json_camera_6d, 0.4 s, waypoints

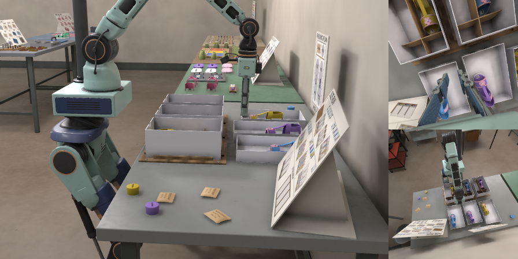R 177 -75 1575, -2 95 30, 13 -29 95, 29. Base. Camera 524, 0 -96 -29
{"arm": {"position": [0.177, -0.075, 1.575], "rotation": [-0.991, -0.062, 0.120, 0.133, -0.293, 0.947], "gripper": 0.029}, "base": [0.000, 0.000, 0.000]}

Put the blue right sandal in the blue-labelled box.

{"arm": {"position": [0.294, -0.026, 1.483], "rotation": [-0.988, -0.057, 0.144, 0.155, -0.289, 0.945], "gripper": 0.029}, "base": [0.000, 0.000, 0.000]}
